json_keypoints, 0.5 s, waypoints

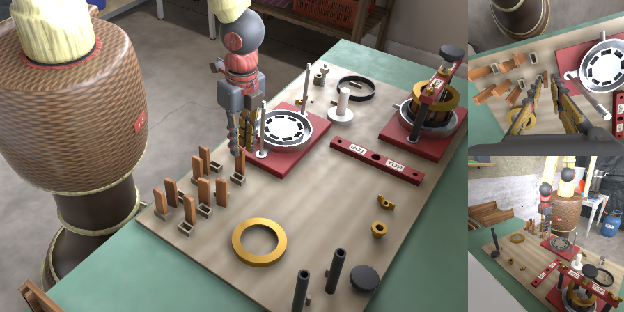R 483 -65 866, 0 1 -100, 56 83 0, 22. Camera 663 -780 1530, -19 70 -69, 96 26 0
{"arm": {"points": [483.3, -65.5, 986.5, 471.6, -82.2, 866.4, 495.0, -47.3, 866.6]}}

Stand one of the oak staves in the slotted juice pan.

{"arm": {"points": [483.4, -65.3, 968.5, 477.8, -73.1, 848.5, 488.8, -56.5, 848.5]}}
